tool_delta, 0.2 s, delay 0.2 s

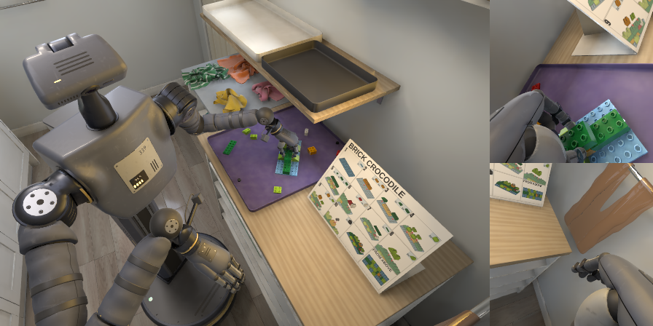R -117 748 298, 0 100 0, 92 0 -40, 96, tips 15 -12 123, 21 106 124, 4 106 125, -13 107 122, -28 104 102. L 126 918 865, 0 100 0, -97 0 23, 13, tips 15 -27 124, 15 -67 125, 7 -45 63, -10 -42 56, -22 -42 51. Base. Camera 976, -5 74 67, 100 7 0

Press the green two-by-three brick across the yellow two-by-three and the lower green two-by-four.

R500500500 L499502504500500500487t504462482i506536482m500500500r500501501l500500500
